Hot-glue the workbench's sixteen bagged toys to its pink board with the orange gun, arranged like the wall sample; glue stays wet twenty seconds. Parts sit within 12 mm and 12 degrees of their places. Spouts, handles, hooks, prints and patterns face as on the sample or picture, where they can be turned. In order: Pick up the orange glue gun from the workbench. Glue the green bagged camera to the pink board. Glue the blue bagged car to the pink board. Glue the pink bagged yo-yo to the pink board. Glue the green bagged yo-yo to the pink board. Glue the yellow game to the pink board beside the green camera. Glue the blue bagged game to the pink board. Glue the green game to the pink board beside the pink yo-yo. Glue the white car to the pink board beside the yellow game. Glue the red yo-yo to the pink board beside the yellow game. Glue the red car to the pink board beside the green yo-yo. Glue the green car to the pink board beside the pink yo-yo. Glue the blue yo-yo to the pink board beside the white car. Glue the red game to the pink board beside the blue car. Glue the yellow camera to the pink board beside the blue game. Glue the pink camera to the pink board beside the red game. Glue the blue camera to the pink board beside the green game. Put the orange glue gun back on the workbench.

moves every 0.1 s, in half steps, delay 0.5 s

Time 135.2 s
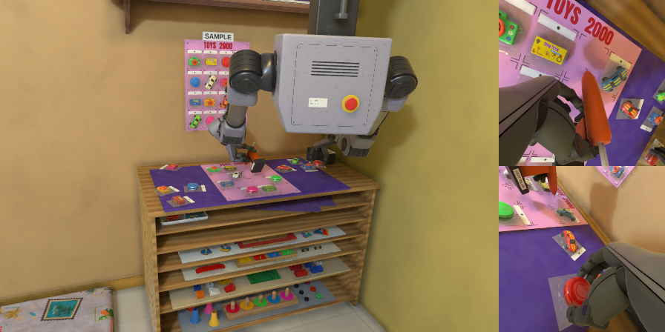C518 R593639674500600500425500566043t515519624i523577625m505576625r488543555l472540551e607590580 L510632665597523498522406475028t515484625i523426626m505456563r488457555l472460551e490582580

hold
hold
hold
Lt503485498i498517497r500500501l500500501
Lt504475494i498526492m500500501
Lt505465490i497536487
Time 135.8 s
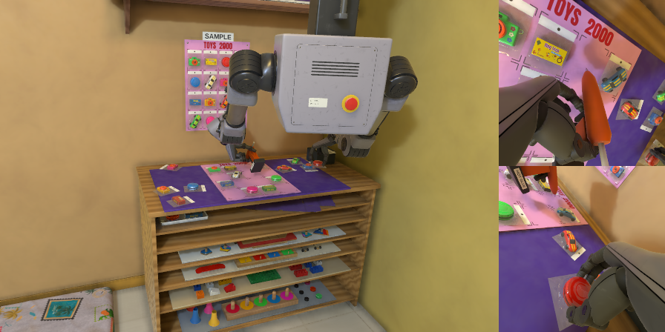C518 R593639674500600500425500566043t515519624i523577625m505576625r488543555l472540551e607590580 L510632665597523498522406475028t515484625i523426626m505456563r488457555l472460551e490582581

hold
Lm500500499
Lt507469490
L500496500t507472492i497529489r500500499l500500499
L500490500t507478494i498524492
L501484497t507482496i498521494m500499500
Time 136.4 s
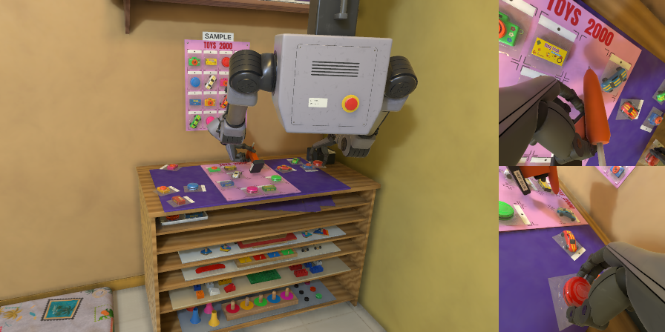C518 R593639674500600500425500566043t515519624i523577625m505576625r488543555l472540551e607590580 L510632665597523498522406475022t513479624i523429625m505456564r488457556l472460551e490582581

L509476480t506485497i498518495
L520472455t505486498i498516496
L535482418t504487498i498516496
L547490388t504487498i499515497
L551496376t503487498i498514497
